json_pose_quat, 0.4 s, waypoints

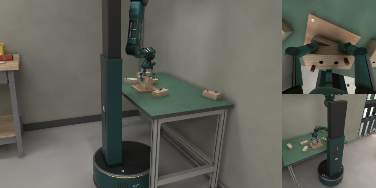R 221 192 88, -3 -1 -100, -5 -100 2, 72, tips 0 -44 152, 32 19 152, -44 25 153. Base. Camera -498 -1733 598, 32 90 -30, 95 -32 3
{"arm": {"position": [0.221, 0.192, 0.088], "rotation": [0.008, 0.999, -0.027, -0.016], "gripper": 0.072, "thumb": [0.000, -0.044, 0.152], "index": [0.032, 0.019, 0.152], "middle": [-0.044, 0.025, 0.153]}, "base": [0.000, 0.000, 0.000]}

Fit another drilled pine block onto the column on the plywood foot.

{"arm": {"position": [0.234, 0.210, 0.143], "rotation": [0.006, 0.999, -0.036, -0.015], "gripper": 0.116, "thumb": [0.000, -0.067, 0.153], "index": [0.058, 0.033, 0.152], "middle": [-0.057, 0.033, 0.152]}}
